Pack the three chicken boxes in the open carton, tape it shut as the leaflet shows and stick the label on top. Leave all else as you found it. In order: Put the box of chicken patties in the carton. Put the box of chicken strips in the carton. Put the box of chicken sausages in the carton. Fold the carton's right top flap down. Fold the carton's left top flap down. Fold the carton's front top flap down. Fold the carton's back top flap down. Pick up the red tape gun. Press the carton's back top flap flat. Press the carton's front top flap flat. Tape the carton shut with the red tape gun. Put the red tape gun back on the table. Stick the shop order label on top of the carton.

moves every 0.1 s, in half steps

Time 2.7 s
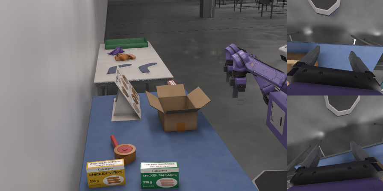C520 R634657718500600500499500400094e686636775 L616645615500600500499500400094e684630585

hold
R500498500 L500498500
R500492500e500494500 L500492500e500494500
R500486500e500486500 L500484500e500486500
R500476500e500476500 L500476500e499476498
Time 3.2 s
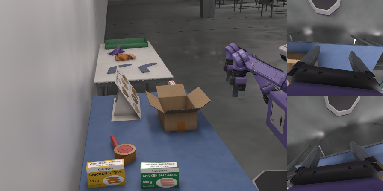C520 R634656718500600500499500400094e686635775 L616644615500600500499500400094e684629585

R500468500e500468500 L500468500e499468498
R500460500e500460500 L500460500e501458497
R500452500e500452500 L500452500e500452500
R500444500e501446497 L500444500e501446504
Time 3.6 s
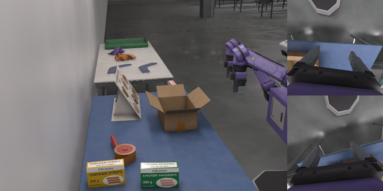C520 R634650718500600500499500400094e686629775 L616637615500600500499500400094e684622585

R500436500e502442495 L500436500e502442510
R500436500e504440494 L500436500e502442510
R502442499e501444497 L502440499e502444506
R502446499e500448500 L502448499e500448500
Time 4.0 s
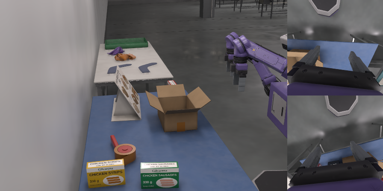C520 R634638718500600500499500400094e686619774 L616626615500600500498500400094e684612586

R500448500e501450502 L500450500e500448500
R500448500e500448500 L500448500e500448500
R500448500e500446500 L500446500e500448500
R500448500e501448502 L500448500e499448498
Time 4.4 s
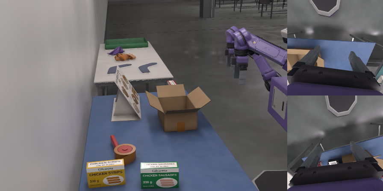C520 R634629718500600500499500400094e686610774 L616617615500600500499500400094e684603586

R500448500e500448500 L500448500e500448500
R500448500e500448500 L500450500e500448500
R500450500e501450502 L500450500e499448498
R500446500e500448500 L500446500e500448500
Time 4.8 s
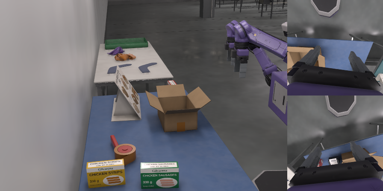C520 R634621718500600500499500400094e686601774 L616608615500600500499500400094e684595586

R500448500e500448500 L500446500e500448500
R500448500e500448500 L500448500e500448500
R500450500e501448502 L500450500e499448498
R500446500e500446500 L500446500e500446500
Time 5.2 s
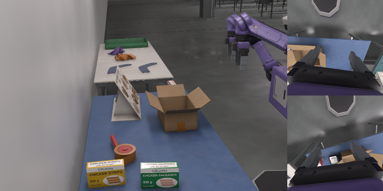C520 R634612718500600500499500400094e686592774 L616599615500600500499500400094e684586586

R500446500e500446500 L500446500e500446500
R502446499e500448500 L500448500e500448500
R502450499e501450502 L500450500e499450498
R500446500e500448500 L500446500e500448500
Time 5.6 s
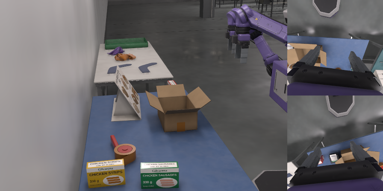C520 R634604718500600500499500400094e686583774 L616591615500600500499500400094e684577586

R500448500e500448500 L500446500e500446500
R500446500e500446500 L500444500e501446502
R501448502e501448502 L503448501e501448497
R501446502e500448500 L502448499e500448500
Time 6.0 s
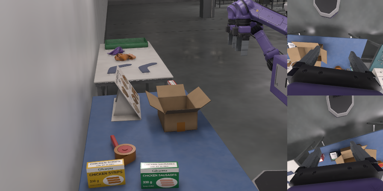C520 R634594718500600500499500400094e686574774 L616581615500600500499500400094e684568586

R500450500e500450500 L500450500e501450497
R500450500e500450500 L500450500e500448500
R500450500e500448500 L500450500e500448500
R500446500e500448500 L500448500e500448500
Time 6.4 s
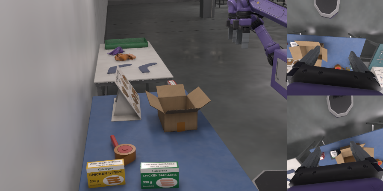C520 R634585718500600500499500400094e686565775 L616572615500600500499500400094e684559586

R500446500e500446500 L500446500e501448502
R500446500e500446500 L500446500e500448500
R500448500e500448500 L500448500e499448498
R500450500e500448500 L500448500e499448498
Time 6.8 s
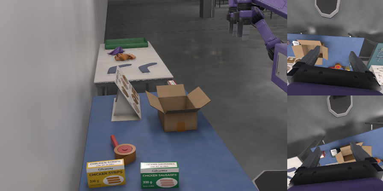C520 R634576718500600500499500400094e686556774 L616563615500600500499500400094e684550586

R500448500e500448500 L500448500e500448500
R500448500e500448500 L500448500e500448500
R502450499e499450503 L500452500e500450496
R502458499e496454506 L500458500e500452489
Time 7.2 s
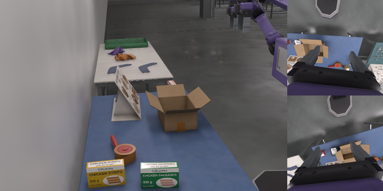C520 R634567718500600500499500400094e686547775 L616555615500600500499500400094e684541586

R500468500e496462508 L500466500e500460489
R500476500e498472505 L500476500e500472494
Re500484500 L500484500e499484498
R500492500 L500492500
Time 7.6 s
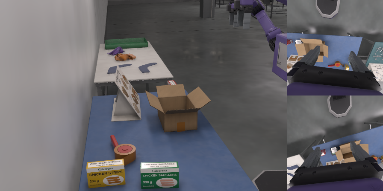C520 R634563718500600500499500400094e686542776 L616551615500600500499500400094e684536585

hold
hold
hold
hold
B504500502
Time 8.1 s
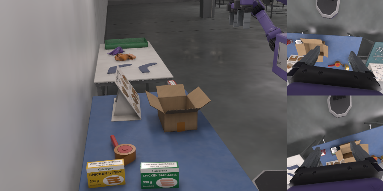C520 R634563718500600500499500400094e686542775 L616551615500600500499500400094e684535585

B513500505
B524500510
B534500514
B542501519
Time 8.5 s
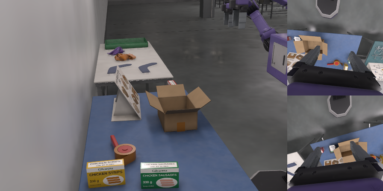C520 R622563715499600500502500400094e674542774 L607550611499600500502500400094e677535584

L491504499 B550501522
B557501524
L501500497 B563501526
B567502529
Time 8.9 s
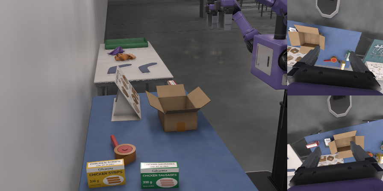C520 R595563707500600500509500400094e644542770 L588550602499600500509500400094e660535580

B570502530
B571502529
B570502529
B567502529
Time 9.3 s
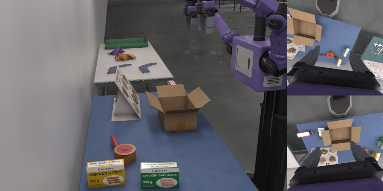C520 R562563694500600500518500402094e607542761 L564551588500600500518500402094e640535573

B563502527
B558502524
B552501521
B545501517
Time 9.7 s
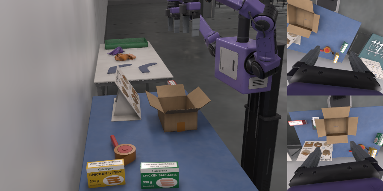C520 R537563681500600500525500403094e576542751 L547551576500600500525500403094e623535566

L503498503 B536501514
B525501511
B515500505
B506500500
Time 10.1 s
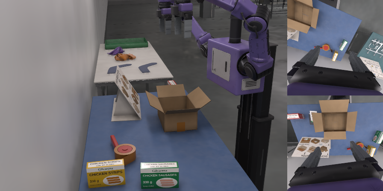C520 R527563676500600500527500404094e562542746 L540551571500600500527500404094e614535563

B502500491
B502500478
B505500463
R493502505 L493502503 B507500451
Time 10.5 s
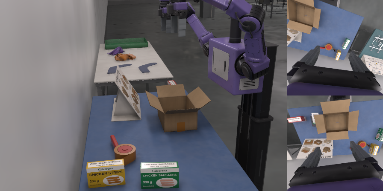C520 R529563684500600500520500402094e565542750 L533550579499600500520501402094e607535564

R493502505 B509500440
L495500504 B511500431
B511500425
L501498504 B511499423
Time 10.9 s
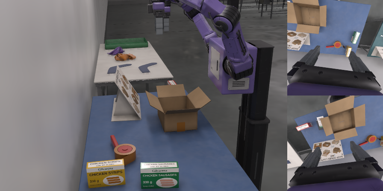C520 R530563704500600500500500400094e579542760 L513551600500600500500500400094e585535570

B511499423
B511499427
R500500500 B510500433
B509500442
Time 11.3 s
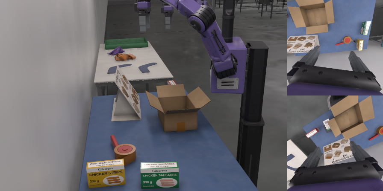C520 R537563724500600500479500402094e597542769 L499551626500600500479500402094e562535582

B507500453
L503498497 B505500467
B503500482
R500498496 L502500493
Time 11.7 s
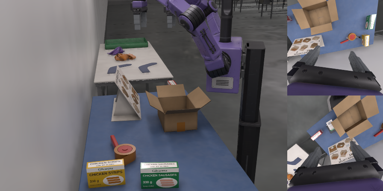C520 R541563731500600500471500404094e606542771 L495550637500600500471500404094e552535589

R498500494 L502500493
hold
R499500498
hold
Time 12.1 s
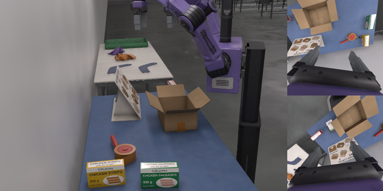C520 R541563730500600500471500404094e606542771 L495551636500600500471500404094e552535589

hold
R503526518500486500490
R504550533500470500500
R505570547500458500500
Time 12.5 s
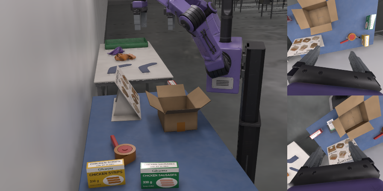C520 R541568734500600500481500402084e606544774 L495551635500600501471500404094e552535589

R505574554500454500500e500568562
R505576554500454500500
R506576551500456500500
R506574549500456500500
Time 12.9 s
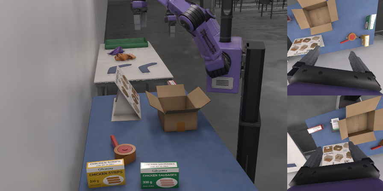C520 R542581743500600500508500400084e607556785 L495551636500600500471500404094e552535589

R506574549500456500500
R506574551500454500500
R506576551500454500500e515570535
R506576551502454499500e516570532
